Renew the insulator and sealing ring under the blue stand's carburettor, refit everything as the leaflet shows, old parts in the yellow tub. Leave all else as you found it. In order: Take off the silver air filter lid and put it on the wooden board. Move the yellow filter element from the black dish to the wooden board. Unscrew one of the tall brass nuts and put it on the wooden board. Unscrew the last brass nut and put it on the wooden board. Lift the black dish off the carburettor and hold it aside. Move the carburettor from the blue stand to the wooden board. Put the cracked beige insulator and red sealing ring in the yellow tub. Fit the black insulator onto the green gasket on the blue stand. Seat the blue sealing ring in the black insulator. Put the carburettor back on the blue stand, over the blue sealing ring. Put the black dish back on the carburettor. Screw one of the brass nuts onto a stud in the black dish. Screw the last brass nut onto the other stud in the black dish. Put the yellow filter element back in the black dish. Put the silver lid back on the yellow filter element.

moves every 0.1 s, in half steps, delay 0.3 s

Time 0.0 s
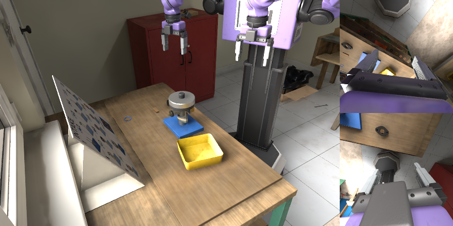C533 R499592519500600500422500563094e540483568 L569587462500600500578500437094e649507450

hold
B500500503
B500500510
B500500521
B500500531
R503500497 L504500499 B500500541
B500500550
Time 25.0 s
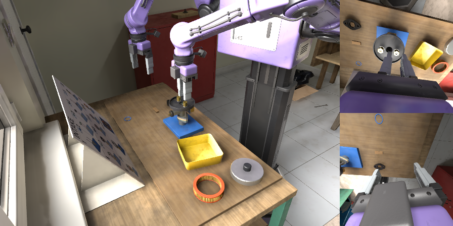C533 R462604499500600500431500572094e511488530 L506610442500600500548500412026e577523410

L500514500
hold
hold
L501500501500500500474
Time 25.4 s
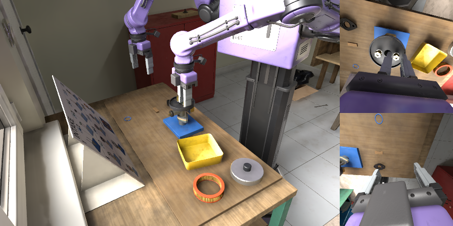C533 R462604499500600500431500572094e511488530 L506616442500600500548500412026e575527409

hold
hold
hold
hold
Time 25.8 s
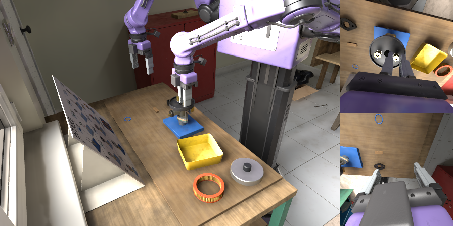C533 R462604499500600500431500572094e511488530 L506616442500600500548500412015e575527409

hold
L501500499500454500500
L501500499500406500500
L501500499500370500500e500492506
L501500499500358500500
L500500500501356501500
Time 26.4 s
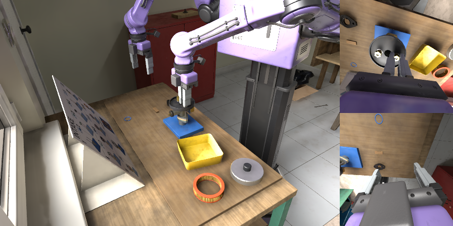C533 R462604499500600500431500572094e511488530 L506616442500600500559500419014e575527409

L500500500501356501500e500488508
L500500500500356500500
L500500500500358500500
L500500500500356500500
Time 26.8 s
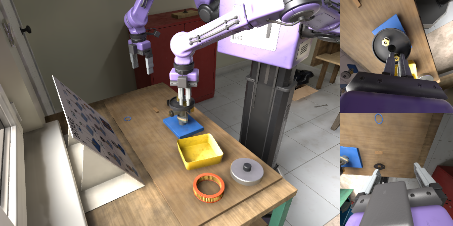C533 R462604500500600500431500572094e511488530 L506616442500600500599500488014e575526410

L500500500500356500500
L499500499500356500500e499486513
L499500499500358500500
L499500499500356500500
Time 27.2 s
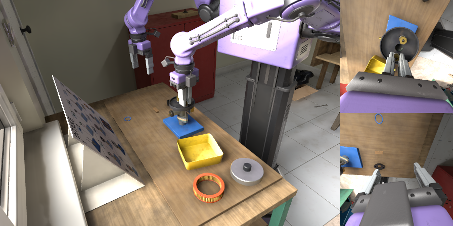C533 R462604500500600500431500572094e511488530 L506616442500600500574500567014e575524412

L499500499500356500500
L499500499500356500500e497482520
L499500499500356500500
L499500499499356499500
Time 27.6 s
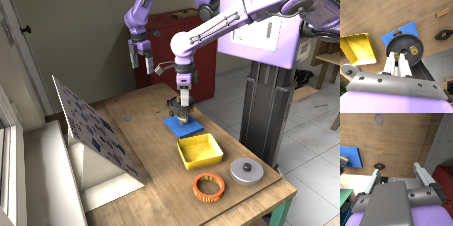C533 R462604500500600500431500572094e511488530 L506616442500600500498500600014e575522414

L499500499499356499500
L499500499499358499500
L500500497500358500500e496480527
L500500497500356500500
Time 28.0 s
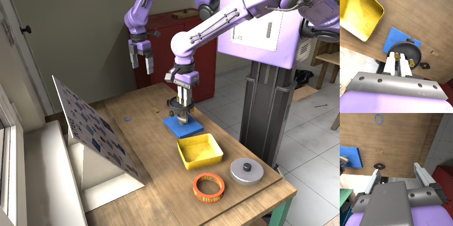C533 R462604500500600500431500572094e511488530 L506616443500600500424500565014e574519417

L500500497499356499500
L500500497499356499500
L500500497499364499500
L500500497500404500500
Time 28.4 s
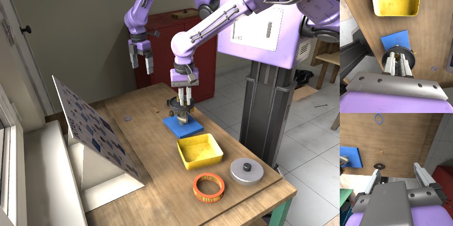C533 R462604500500600500431500572094e511488530 L506616443500600501401500485014e574516421

L500500497499450499500
hold
L500500497500496500500
hold
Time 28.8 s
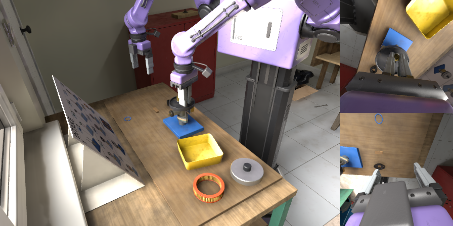C533 R462604500500600500431500572094e511488530 L506616442500600500435500424014e573514425

hold
hold
L500500497500502500514
L500500497500502500509
hold
